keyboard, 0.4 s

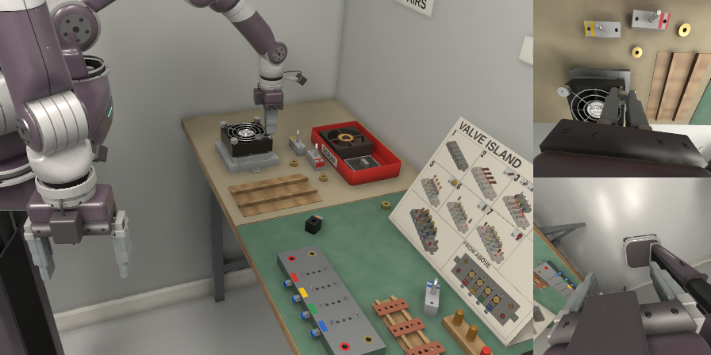R -237 500 532, 0 100 0, -100 0 -7, 94. L 25 681 1301, 0 100 0, 19 0 -98, 18. Base. Camera 799, 1 55 84, 100 -2 0

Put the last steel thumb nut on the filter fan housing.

L> a1 f3 w2 q4 x18
